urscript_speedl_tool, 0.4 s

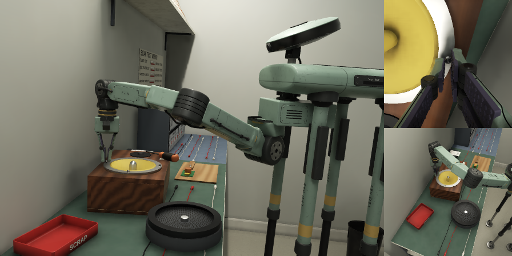R -294 305 1160, 0 100 0, -98 0 -20, 7. Base. Camera 462, 1 15 99, 100 -7 0

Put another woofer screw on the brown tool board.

speedl(in_tool([-0.001, -0.001, -0.040, 0.00, 0.00, 0.00]), a=5)
rq_move(244)
set_base([0.000, 0.000, 0.000])
